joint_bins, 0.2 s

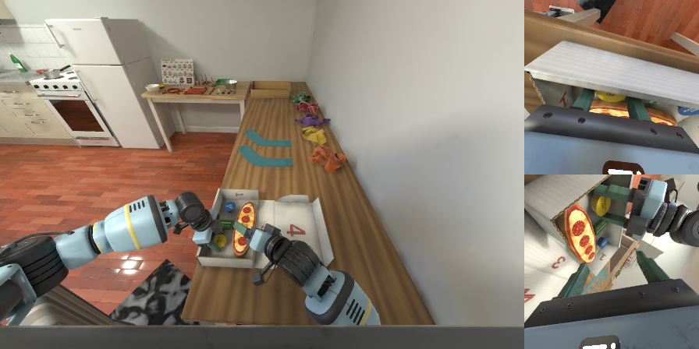R joints 20 12 -44 118 6 -52 63, 419 42 138, 68 59 -44, -15 70 70, 85. L joints 65 40 -78 95 71 -69 -41, 438 156 28, 0 -26 -96, 100 -4 1, 50. Torso joints 505. Base. Head 0 41. Camera 114 0 638, 75 0 -66, 0 -100 0

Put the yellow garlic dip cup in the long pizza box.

128 128 128 128 128 128 128 197 126 127 127 125 128 130 126 147 128 128 128 128 128 128
